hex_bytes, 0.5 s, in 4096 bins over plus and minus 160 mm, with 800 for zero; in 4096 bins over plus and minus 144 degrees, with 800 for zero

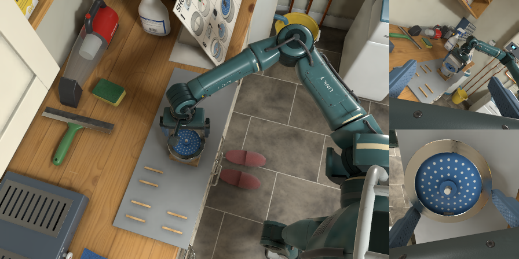R -60 982 430, 1 100 0, -100 1 5, 110. L -93 767 -79, -16 7 98, 89 -42 18, 110. Base. Camera 1064, -3 91 41, 100 4 0

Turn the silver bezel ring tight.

8D69237FC7FE7FE488000800800800800800800000800800800
